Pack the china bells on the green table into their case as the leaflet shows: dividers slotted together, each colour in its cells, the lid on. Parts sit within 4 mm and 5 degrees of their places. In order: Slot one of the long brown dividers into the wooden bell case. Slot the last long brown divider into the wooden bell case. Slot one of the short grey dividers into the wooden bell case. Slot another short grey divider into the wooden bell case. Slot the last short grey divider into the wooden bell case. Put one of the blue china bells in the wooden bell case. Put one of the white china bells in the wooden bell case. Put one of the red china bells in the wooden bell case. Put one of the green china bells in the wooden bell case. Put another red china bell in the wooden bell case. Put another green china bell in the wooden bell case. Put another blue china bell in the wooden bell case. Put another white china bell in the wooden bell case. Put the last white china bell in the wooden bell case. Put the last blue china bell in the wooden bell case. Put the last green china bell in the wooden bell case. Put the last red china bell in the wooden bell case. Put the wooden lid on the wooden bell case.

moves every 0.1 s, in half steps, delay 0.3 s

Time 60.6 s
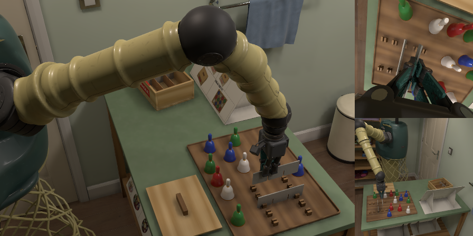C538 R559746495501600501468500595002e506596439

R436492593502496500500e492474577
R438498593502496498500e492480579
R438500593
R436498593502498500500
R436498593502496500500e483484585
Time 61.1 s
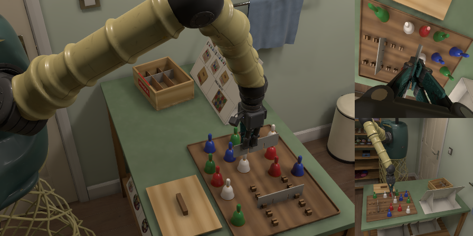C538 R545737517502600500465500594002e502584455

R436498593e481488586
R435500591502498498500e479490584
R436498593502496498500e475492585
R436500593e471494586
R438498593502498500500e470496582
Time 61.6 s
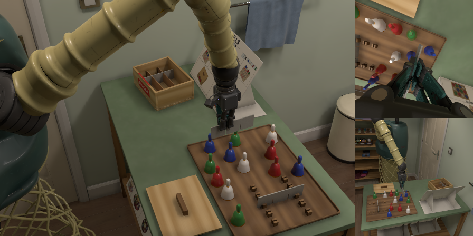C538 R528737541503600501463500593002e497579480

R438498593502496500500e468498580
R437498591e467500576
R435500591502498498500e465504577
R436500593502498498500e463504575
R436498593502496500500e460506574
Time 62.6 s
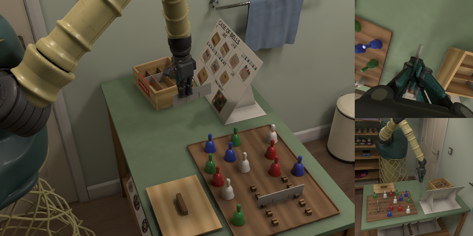C538 R494736591506600502458501591002e479579524

R437498591e457518558
R437498591502498498500e459522556
R437500591502496498500e459524556
R437504591e457528556
R439508590504498499500e458532554
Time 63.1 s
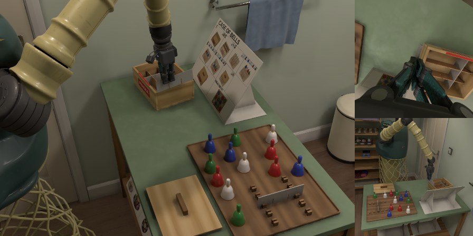C538 R477736616507600503455501589002e467583542

R447512577e463534549
R458510562e471528539
R473508538e483520524
R486506519
hold
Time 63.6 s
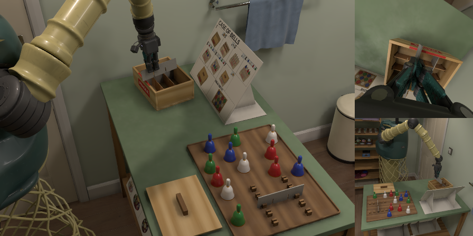C538 R461738640508600504453500588002e456592557

hold
R500498500
hold
hold
hold
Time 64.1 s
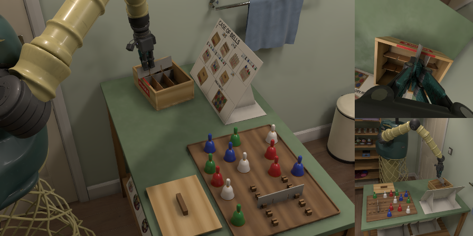C538 R457739646508600505453500588002e453595561

R502500498
hold
hold
R500500500
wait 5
R511502506
R523504512
R530506514
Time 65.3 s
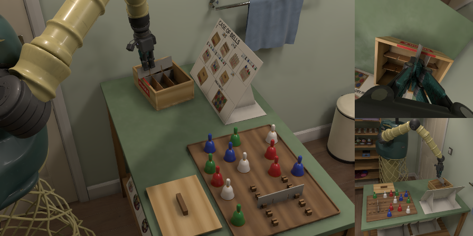C538 R457740646508600505453500588002e453595560

R530506514
R523504512
R511502506
R502508502
R498516500
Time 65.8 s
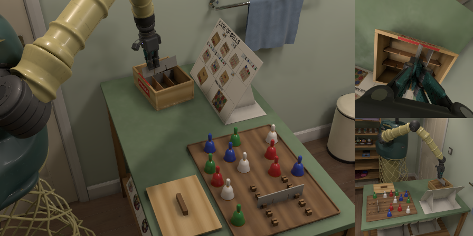C538 R463741649508600504453500588002e457599561

R495516497
R493510495498500502500
R495508497497500505500
R500512500495500507500
R502524502494500511500e538542496
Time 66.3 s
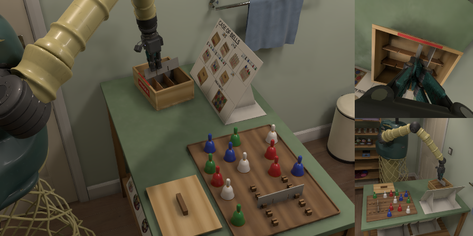C538 R464744649508600504453500588002e457601562

R502534502494498511500e538550498
R502540502e523544503
R502540502498500502500
R500542500
R500544500
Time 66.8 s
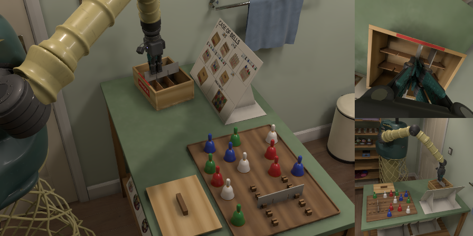C538 R464748649501600500453500588002e463609561

R500546500
R500542500
R500530500
R500518500
R500508500
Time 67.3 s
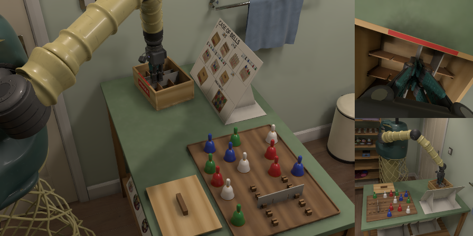C538 R465760650500600499453500588002e464618564

hold
hold
R498506498500500500518
hold
hold
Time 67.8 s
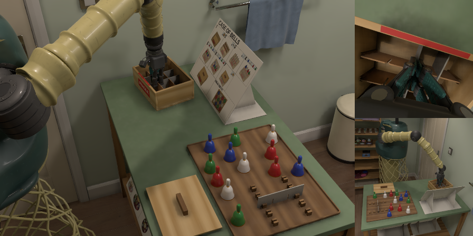C538 R465764650500600500453500588002e464621566

hold
R500498500
hold
hold
hold
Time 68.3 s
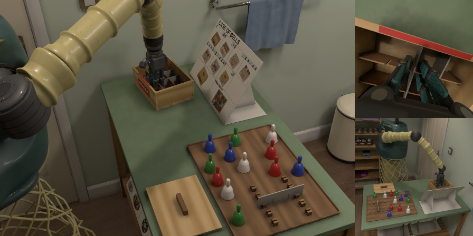C538 R465765649500600500453500588024e464621566

R500480500
R500456500e505470487
R500426500e506450478
R500408498e502436473
R504414491
R512432479
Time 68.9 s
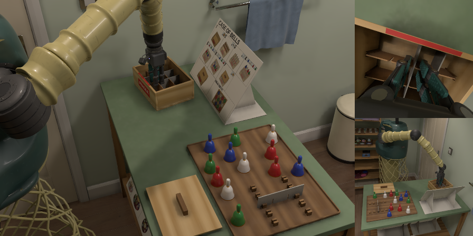C538 R465759650500600500453500588024e464618565

R531456451498502502500
R548472425
R555486411500502500500e543460440
R554492409500502500500e542464438
R554498409498504500500e541470440
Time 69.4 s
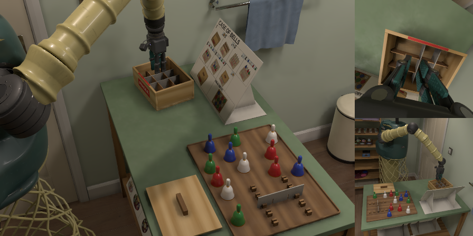C538 R469741642500600500453500589024e466602556

R556500408e538472439
R556500407498502500500e536476439
R556500407500502500500e536476437
R556498407500504500500e534478438
R554500409e532482438
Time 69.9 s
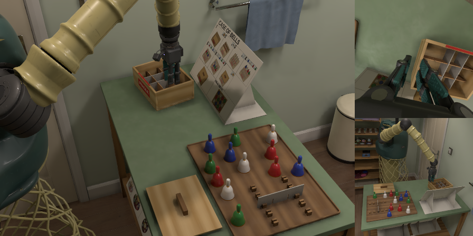C538 R485740615500600500456500590024e479591536

R556500408498502498500e532484436
R556500408e531486434
R554500407498502500500e530488430
R554500407498504500500e528490431
R556500408e528490429
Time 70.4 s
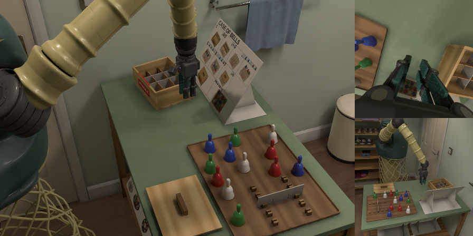C538 R501740590500600500458500591024e488586518

R555498411500502500500e526492429
R554498409500504500500e525494425
R554500407e523496426
R556500407498502498500e521498424
R554500409498502498500
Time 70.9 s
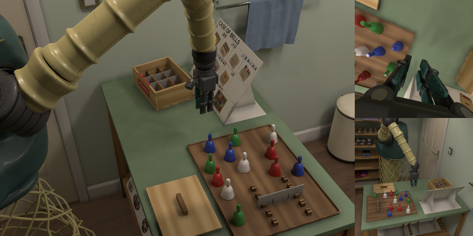C538 R514739567500600501460499592024e494584502

R554500409498504500500
R554498409
R554500407500502500500e515506417
R554500407500502498500e513510414
R554498409500504498500
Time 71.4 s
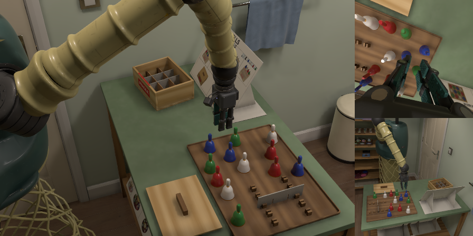C538 R529739542500600500462500593024e500584480

R554500409
R554498409498502500500e506514421
R554500409498502500500e504516420
R556500407e502518422
R554502409500504498500e499520427
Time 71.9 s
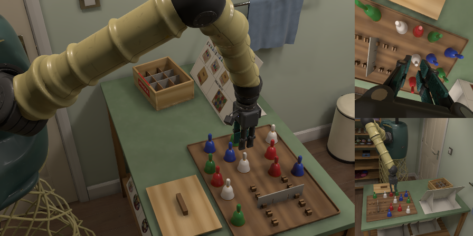C538 R545740515500600501465499594024e504588453

R552510409e500526433
R550520416e504532442
R539532433498502500500e510536461
R527540453e513534483
R514534477e510524498
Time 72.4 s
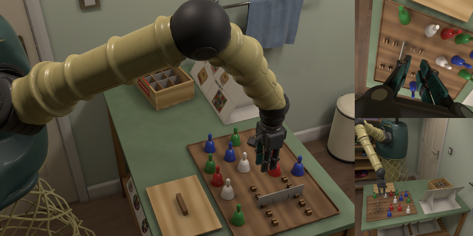C538 R559741492500600501467499594024e504593435

R503518495e505510505
R498504500e503502505
Re501498504
hold
hold
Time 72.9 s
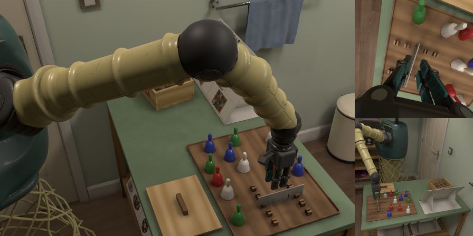C538 R564749483499600500468500595024e506600430

hold
hold
R498498502
hold
hold
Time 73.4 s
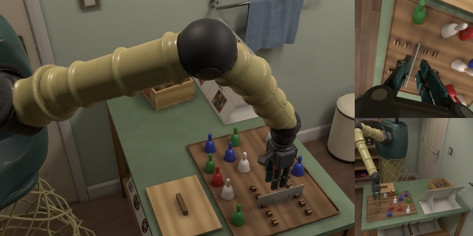C538 R564749483500600500468500595024e506600430

hold
R498512500
R496528501
R496550501
R498564500e520538516
R498556500e519538512
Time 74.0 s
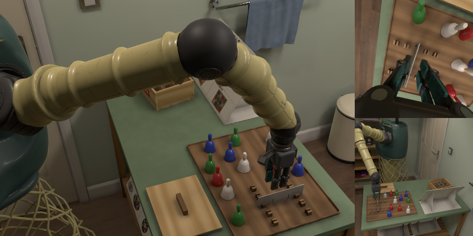C538 R564750483500600500468500595024e507601431

R498542500e512526510
R498524500e508516509
R498512502e503508504
R498502502e500502500
hold
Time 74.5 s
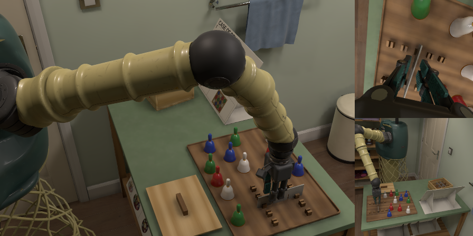C538 R564764483499600500467500595024e512609435

R498498500500502500476
R498498500
hold
hold
hold
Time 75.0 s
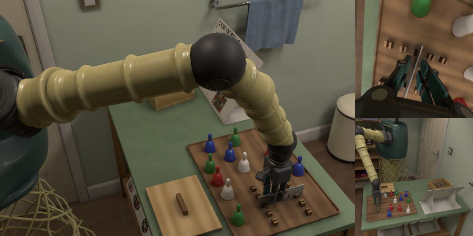C538 R564766483500600500468500595024e512611436

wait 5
R498498500
hold
hold
R498478500
R498454500
R498424500e477454476
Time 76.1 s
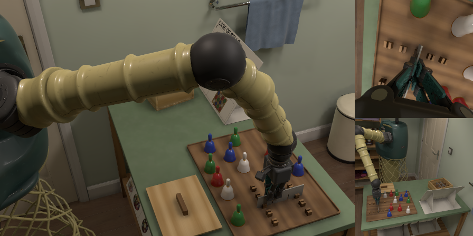C538 R564766483500600500468500595002e512611436

R495404505e470444472
R485402524500498500500e467436487
R472414543e471436508
R455438567498498498500e480446533
R444462583500496498500e487454554
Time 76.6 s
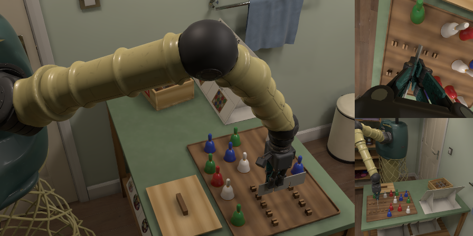C538 R562746485500600501468499595002e505598431

R439482590e494464569
R440492592502498500500e497472574
R439498590502496500500e496476578
R437498591e494480581
R438498593502496500500e493482581
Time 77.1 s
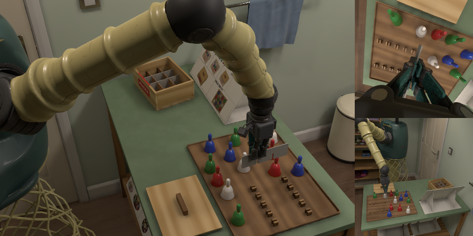C538 R550737504502600500466501594002e502587442

R439498590502496498500e489482584
R439498590e485484585
R437500591502498500500e484486587
R438498593502496500500e482488588
R437498591e479490584
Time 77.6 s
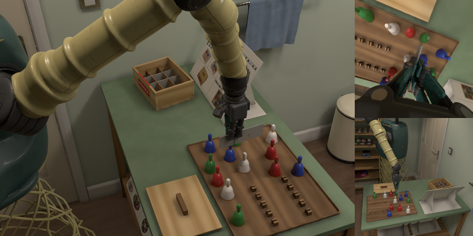C538 R532737531503600501463500593002e499580470

R439500590502496498500e475494583
R439500590e473494583
R439498590502496500500e470496582
R439498590e468498580
R437500591502498498500e467500576
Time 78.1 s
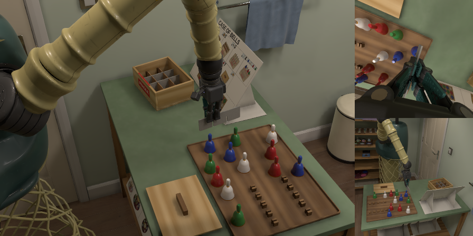C538 R517737553505600502460500592002e494577490

R437498589502498498500e465502575
R439498588502496500500e462504573
R439498590502496500500e463506569
R439500590502496498500e463510569
R437500591
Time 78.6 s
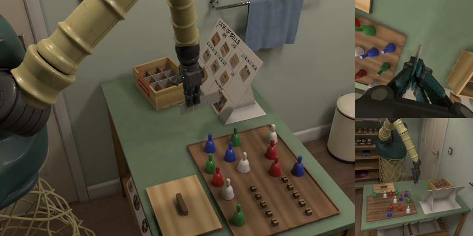C538 R500737577506600502458501591002e484577512

R437500591502496500500
R437498591
R439498590502496498500e459516560
R439500590
R439506588502498500500
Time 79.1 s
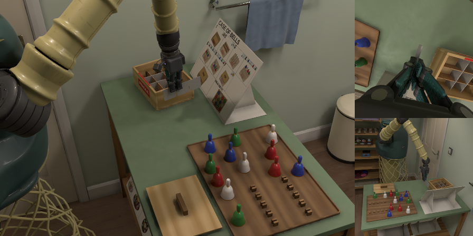C538 R484737602507600503455501589002e474579531

R440508586502498500500
R448512574e469528547
R459512560e479526537
R475508538
R488504519
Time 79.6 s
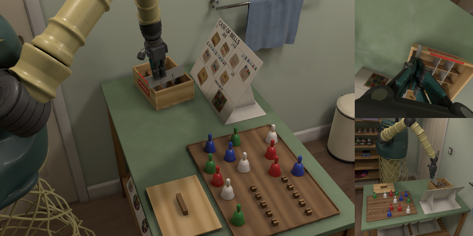C538 R468738626508600503453501588002e462585548

R495500507
hold
hold
hold
hold
